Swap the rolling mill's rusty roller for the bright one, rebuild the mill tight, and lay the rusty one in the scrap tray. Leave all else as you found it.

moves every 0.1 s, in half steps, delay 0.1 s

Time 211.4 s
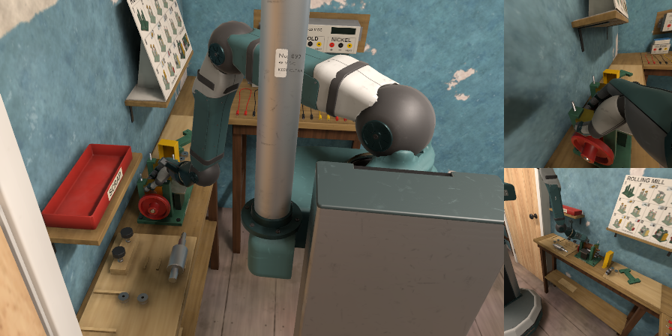C535 R432686497424565497495500600014t515526625i516566626m506543574e494570454

Rt505543479i508458477m500500497
Rm500500497
hold
Rm500500497
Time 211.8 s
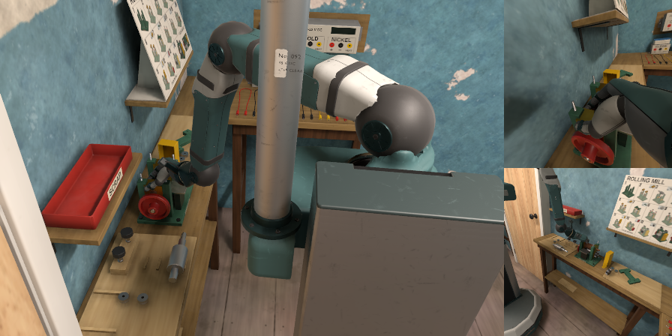C535 R432686497424565497495500600013t516527624i515566625m506544573e494570454

hold
R502490500
R502478500
R502464500
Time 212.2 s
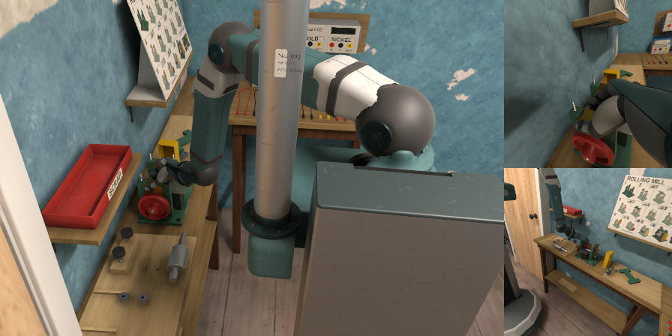C535 R432686497424565497495500600013t516527624i515566625m507544572e494570454

R501456498
R500448498500500500500t504542479m500500497
R498442500
R500444518498504500500m500500497
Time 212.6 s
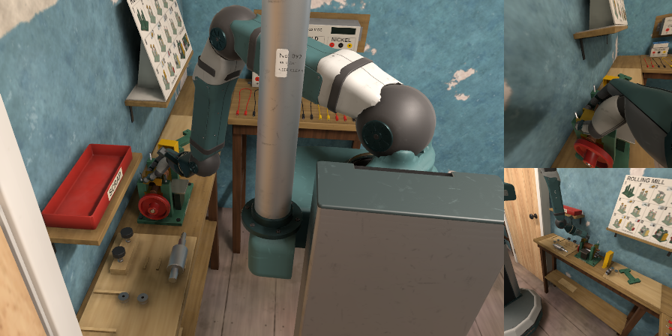C535 R432677497424565497495500600013t515527624i515566625m507544569e495561453

R507456552498508499500
R510470580497512497500m500500497
R513480594495514497500
R519488594498514499500m500500497
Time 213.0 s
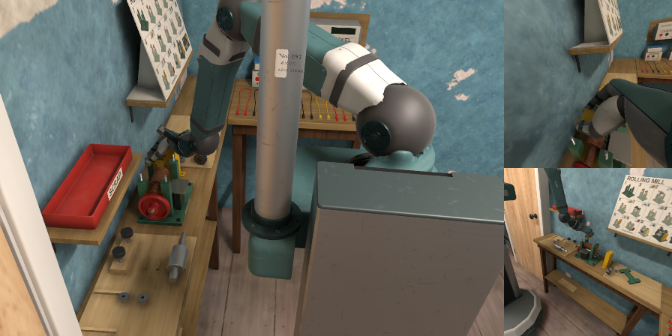C535 R433668507425566499501502600013t514527624i515566625m507544566e499554455

R526498588500514502500
R533510574503514505500
R536520553506512507500m500501499
R537532542508510508500
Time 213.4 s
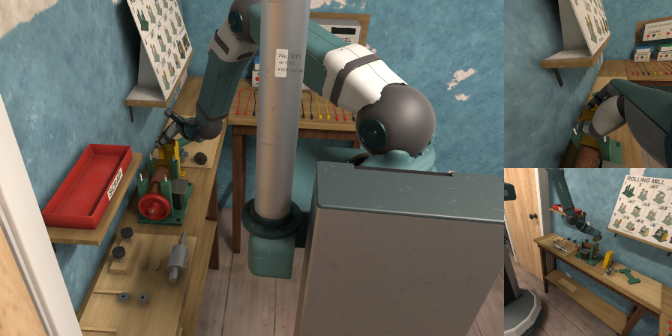C535 R438667526424565507511502599013t514527624i515566625m507544563e504558461

R539548542508510508500
R542564545506510507500
R536574547503510503500
R533580550500510502500
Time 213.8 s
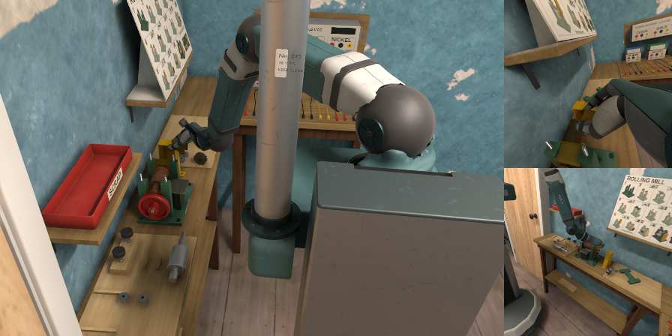C535 R446678536421560516518498598013t513527624i515566625m507545563e508572466

R530582546498508500500
R526574539498508499500
R520564530498506499500
R513548519
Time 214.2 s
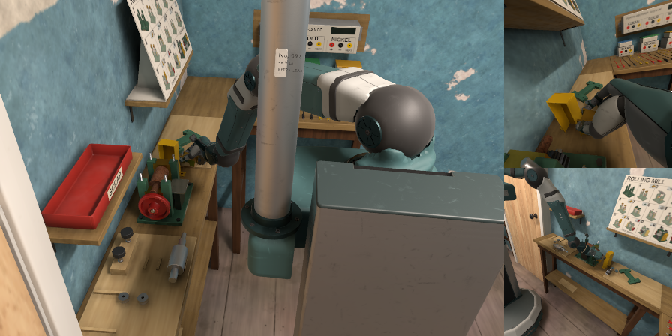C535 R451695546422560520524499597013t513527624i515566625m507545563e512592467

R508532508
R505516503t508542480
hold
hold
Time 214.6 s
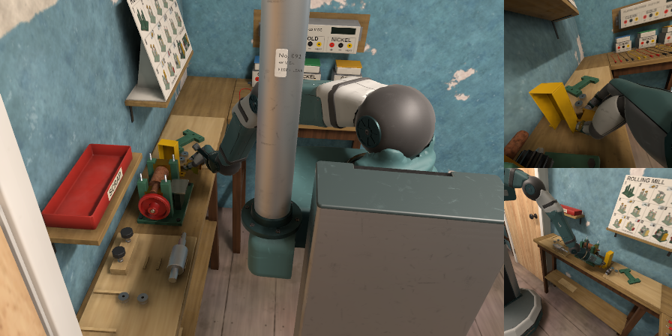C535 R453703548423560521526500597013t513527624i515566625m507545563e515603466

hold
hold
R500514500
R500528500
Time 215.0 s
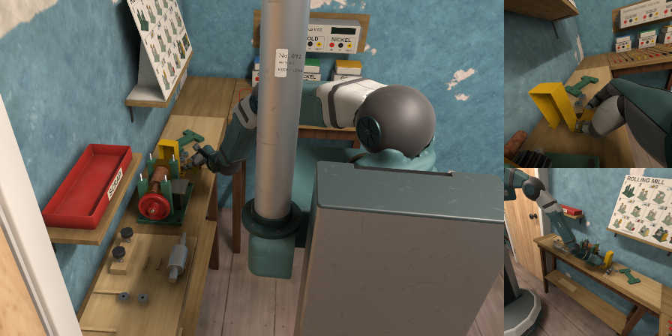C535 R453704548423560521526500597013t515527624i515566625m507545563e515603466

R500532500
R500530500
R500524500
R502514501
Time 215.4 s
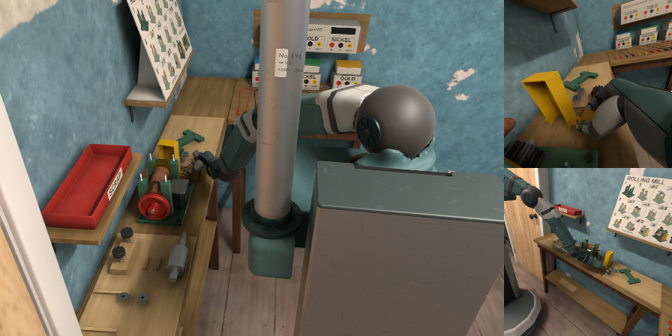C535 R453710548423560521526500597013t515527624i515566625m507545563e517613462

R502504501
hold
hold
R508496500500502500500
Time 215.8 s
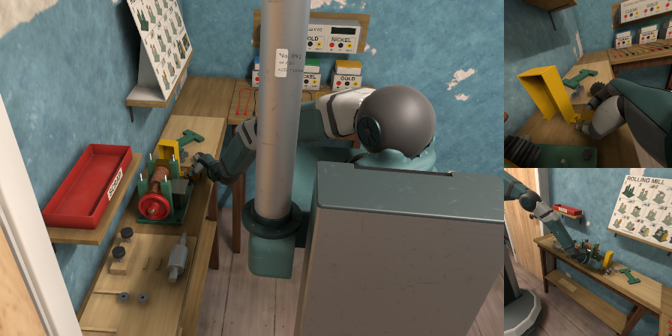C535 R453712549423560521526500597013t515527624i515566625m507545563e518616461

R518494500
R525496500500504500500
R525500500
R516506500500502500500
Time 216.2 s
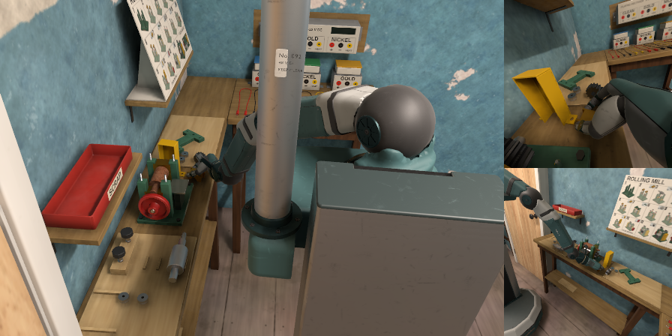C535 R456712549423560522527500596013t515527624i515566625m507545563e518613463

R506510500
R502508500
hold
hold
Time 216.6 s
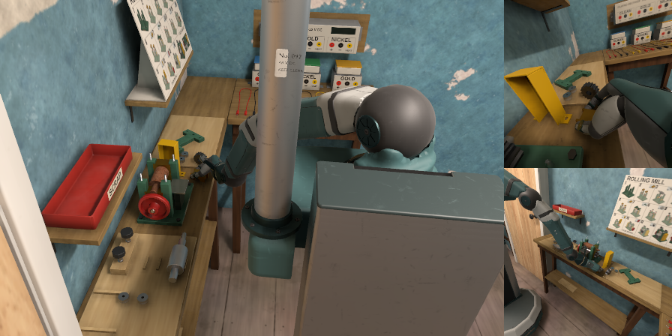C535 R458713549423560523528500596013t515527624i515566625m507545563e519614463

hold
Rt502523493i504477492
R498498500t499500500i500499500
R498496500t500498500i500502500
R498496500t500497500i500504500
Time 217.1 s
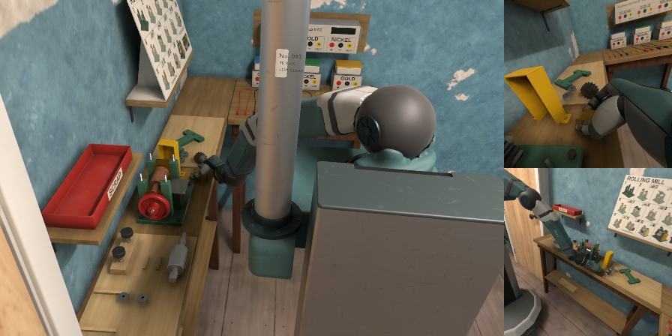C535 R458713549423560523528500596015t515525625i515566626m507545563e519614463

R500496498t501491499i500510499m500499503
R500496498t501491499i501511499m500499506
Rt500495500i500505500
Rm500500506
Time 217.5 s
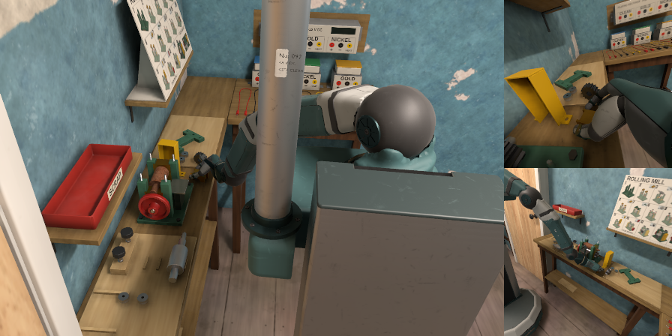C535 R458712549423560523528500596027t515518624i515575625m507544566e518613463

Rt500502500m499500506
hold
R500496500t500501500
R500476498m500500501
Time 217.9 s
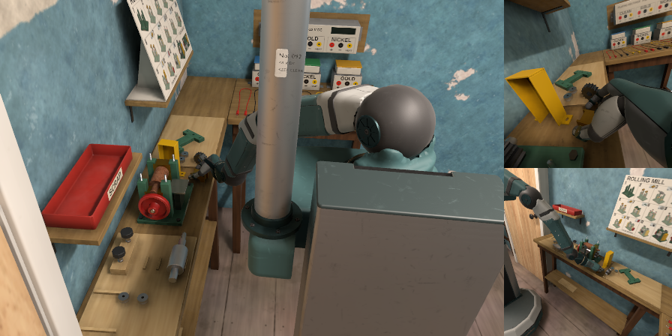C535 R458712549423560523528500596027t515518624i515576625m506543573e518613463

R495450495499498496500
R482428484498492490500
R469416473496486484500
R461410466495484481500
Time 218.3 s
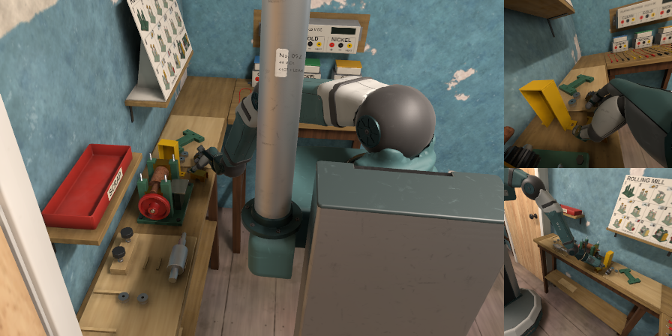C535 R456703547425562520526500597027t515518624i515576625m506543574e515598467

R456408464495482481500
R454410464497480480500
R454414462497480480500
R457428453497478478500
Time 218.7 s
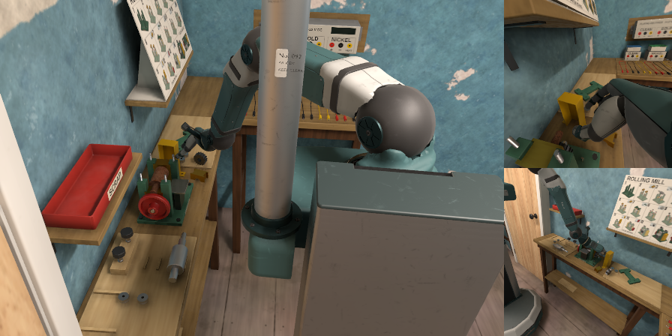C535 R448684539432573509513499599027t515518624i515576625m506543574e509573467

R465450441498476476500
R483486438499478480500
R494514444500482484500
R497526464500490490500
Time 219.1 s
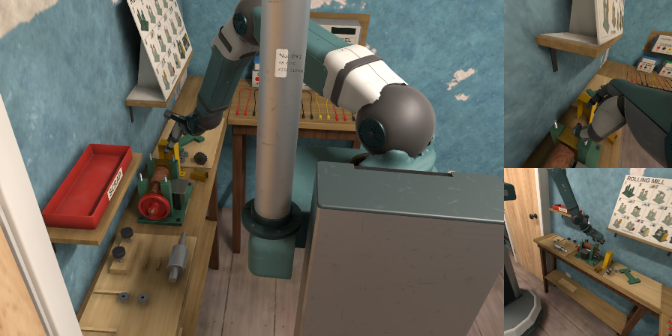C535 R442674527445583498496500600027t515518624i515576625m506543574e506558462

R498526484499496496500
R499516494
hold
hold
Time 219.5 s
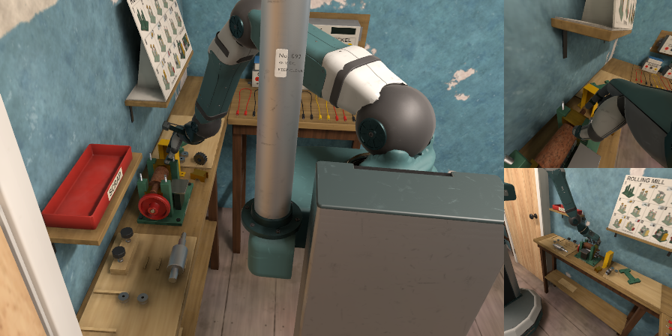C535 R442679523449586495491500600027t515518624i515576625m506543574e504560461

hold
R500512500
R502524500
R501528498502498500500
R500524500
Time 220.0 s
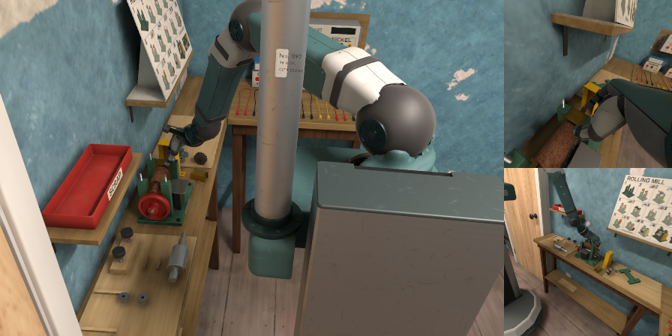C535 R442681522449586495491500600027t515518624i515576625m506543574e504562461

R500522500500500500500m500500501
R500516500
Rm500500502
R500504500
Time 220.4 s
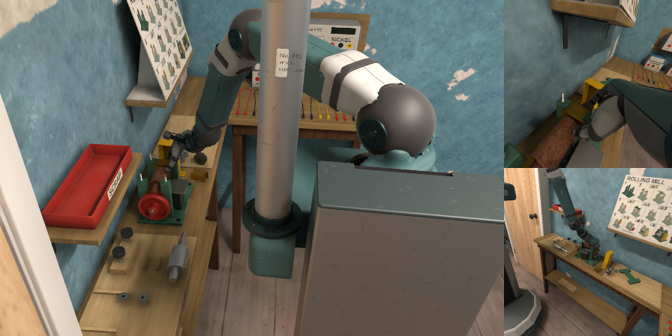C535 R442685522449586495491500600027t515518624i515576625m506543573e503566462

Rt500499500
hold
Rt501499500
Rt501502500i500497500
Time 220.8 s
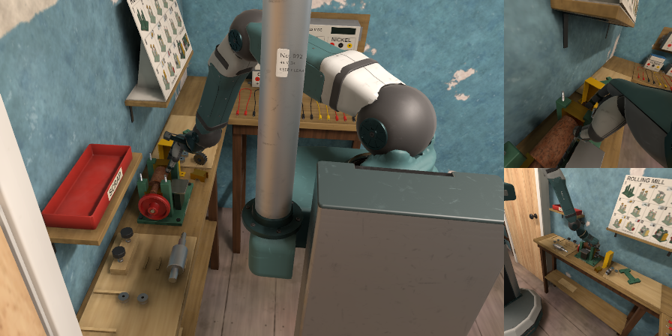C535 R442686522449586495491500600027t514518624i515576625m506543574e503567462

Rt501505500i500495500
Ri500495500m500500501
Rt501505500i500495500m501500500
Rt501505500i500495500m501500500
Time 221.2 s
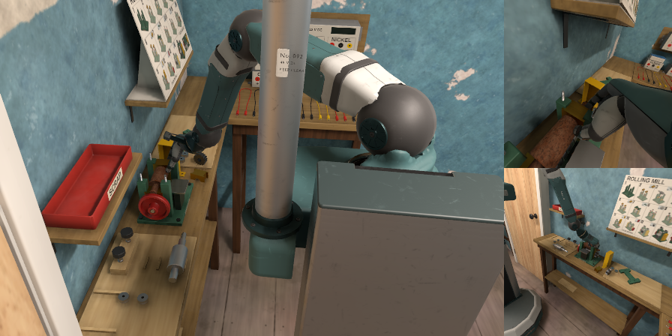C535 R442686522449586495491500600023t514520624i515572625m506544574e503567462

Ri500494500m499500500
Rt501505500i500499500m499500500
Rt501505500
Rt502506500i500500499
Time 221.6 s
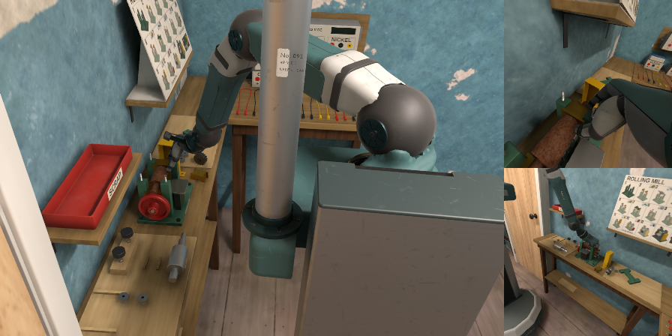C535 R442686522449586495491500600020t513522624i515570626m506544574e503567462

Rt502506500
Rt502507500
Rt503507500
Rt503508499i501500500
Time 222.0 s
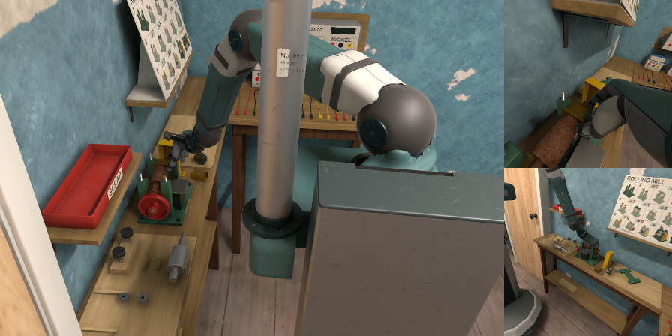C535 R442686522449586495491500600019t512524625i515571625m506544574e503567462

Rt503508499i501500500
Rt503508499i500499500
Ri499500500
Rt504513497i501489498m500499499
Rt506528489i504472491m500499497
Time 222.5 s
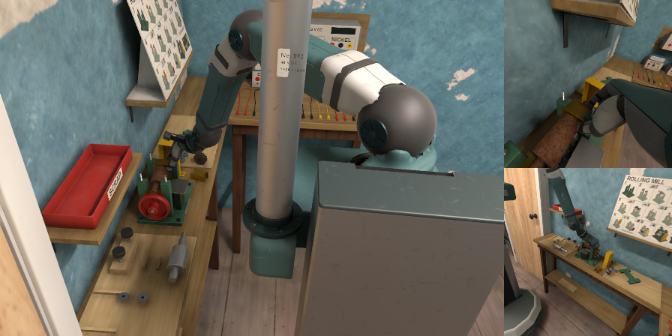C535 R442686522449586495491500600016t512528625i515573626m506545574e503567462

Rt508542479i506460482m500500497
Rt508542478i506459480m500500497
Rt508542478i506458480m500500497
Rt508541479m500500497
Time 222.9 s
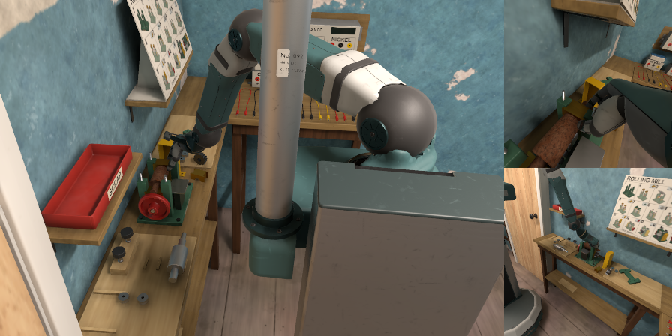C535 R442686522449586495491500600012t512531624i516571625m506545572e503567462

Rm500500497
Rm500500497
R497490503
R497476503m500500497
R499460502
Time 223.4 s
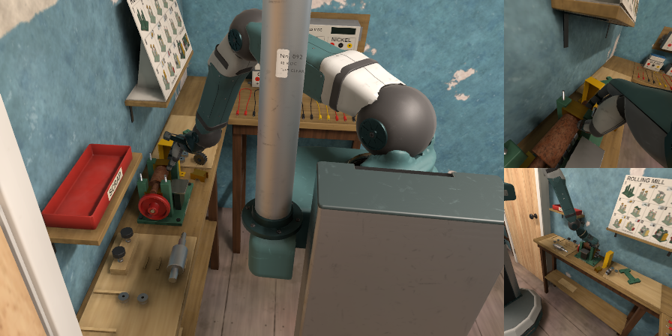C535 R442685522449586495491500600012t512531624i515570625m506545567e503566462

R499450502i507459480m500500497
R499442502
R498436500
R499448469500496502500
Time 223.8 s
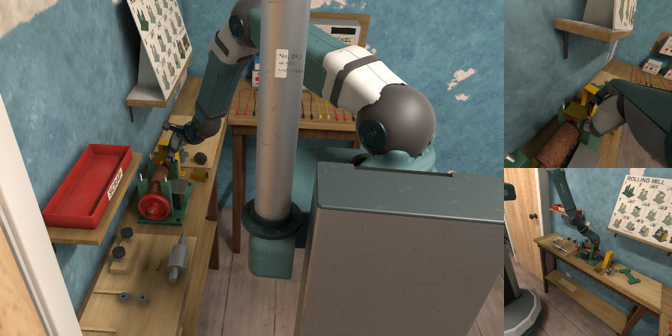C535 R442676522449586495491500600012t512531624i515570625m506545564e504558461

R499470430503492503500
R499486405503490503500
R499492395503488503500
R496498394503486505500
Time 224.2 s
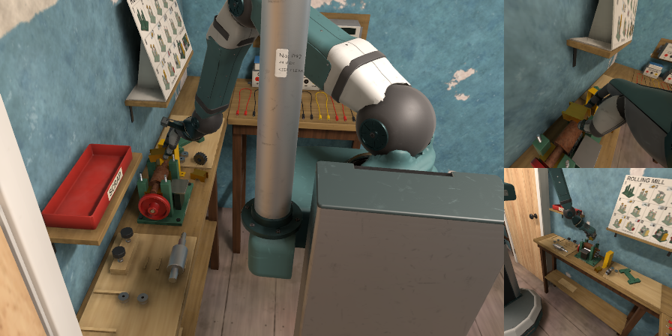C535 R442669510448585494486498599011t511531624i516570625m506545564e503548456

R492504395503484505500
R488512394503484503500
R483516397503482503500
R481520408501484504500
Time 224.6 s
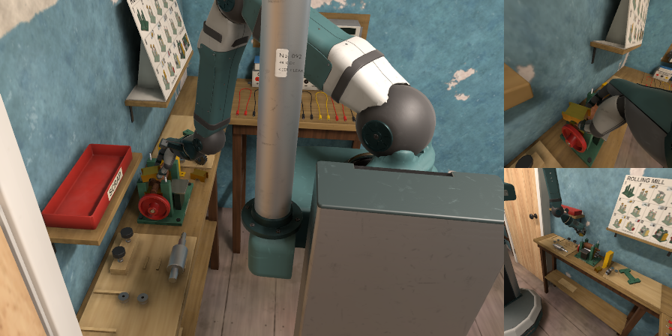C535 R441670487446584491475494597011t510531624i516570625m506545564e498545449

R482522418501486504500
R482524426500486502500
R480526427500486502500
R478530421499484502500
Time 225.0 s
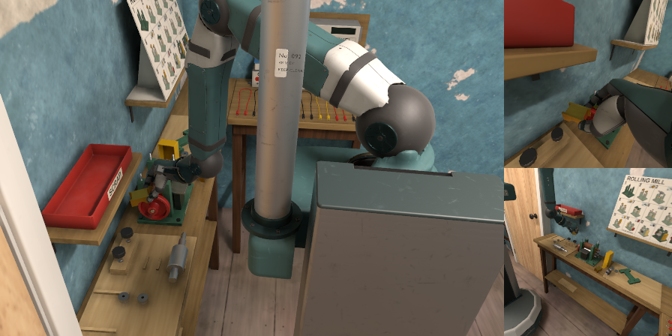C535 R437675469446583486464492593011t510531624i516570625m506545564e491548442

R474534412498482500500
R473536406498480499500
R475538405497480497500
R475538405497480497500
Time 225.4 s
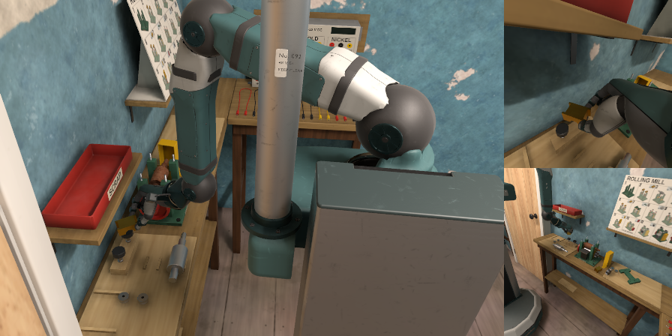C535 R432683450448583478452493588011t510531624i516570625m506545564e484555434

R475538407497480495500
R475536407497480495500
R475536409499480494500t511541479m500500499
R479536423499484494500
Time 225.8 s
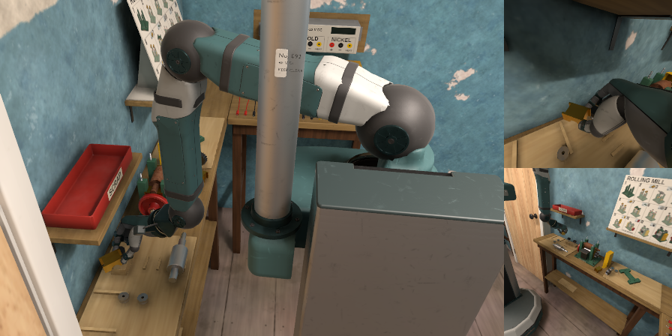C535 R427691430456584469440497580011t510531624i516570625m506545564e477562423

R486534444499488496500
R492530467500492498500
R499524486
R499514496
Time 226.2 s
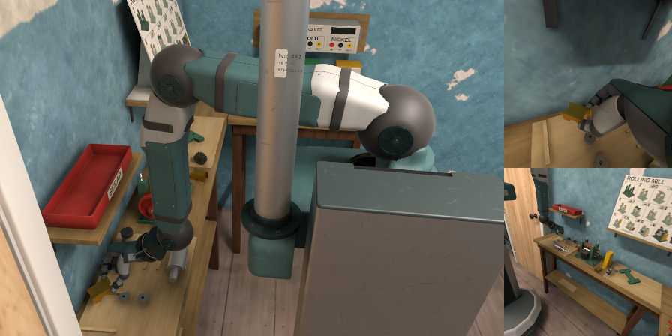C535 R423699417462585465432500573011t511531624i516570625m506545563e474569415

hold
hold
hold
hold
R502512500
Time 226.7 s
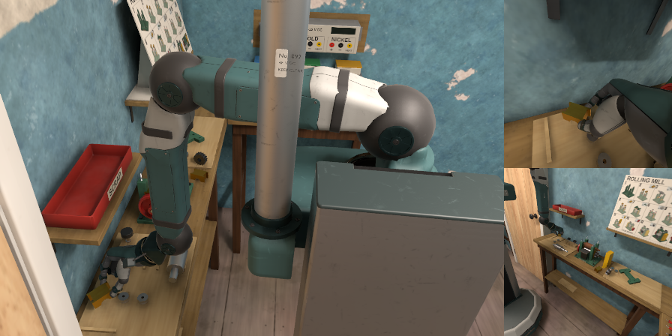C535 R423701417462585464432500573011t511531624i516570625m506545563e474571415

R502526500
R502532500
R500530500
R502526501
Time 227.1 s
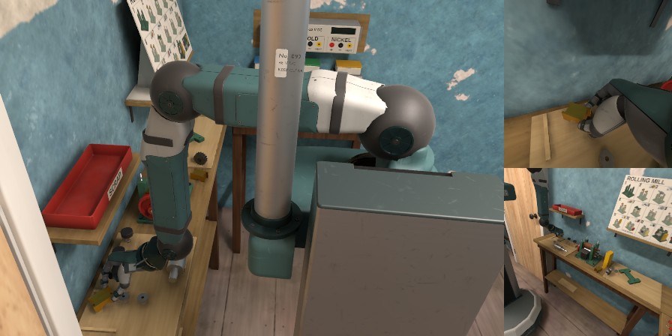C535 R423706417462585464432500573011t511531624i516570625m506545563e474576415

R502518501
R500508500
hold
hold
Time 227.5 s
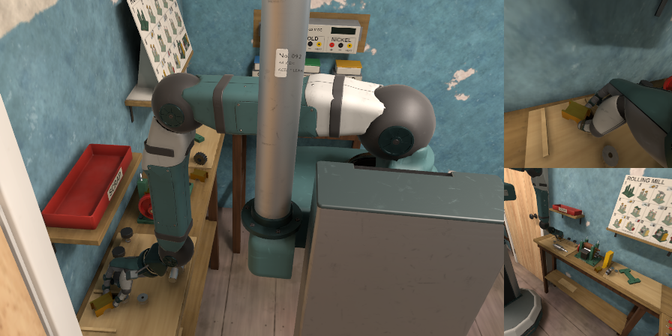C535 R423711417462585464432500573011t511531624i516570625m506545563e474580415

Rt509532486i505468487
R500500502t503512497i501488497
Rt499499500i501501500
Rt498497499i501503500
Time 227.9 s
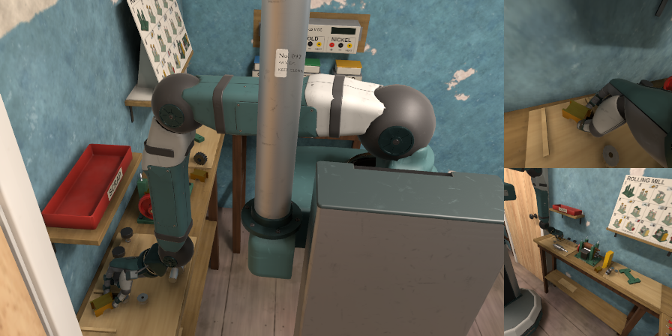C535 R423711417462585464432500573012t513530624i514570625m506545563e474580415

R502500500t499496499i501505500
Rt502487499i501509500m500499505
Rt503489500m500498507
Rt503493501i500502500m500498508
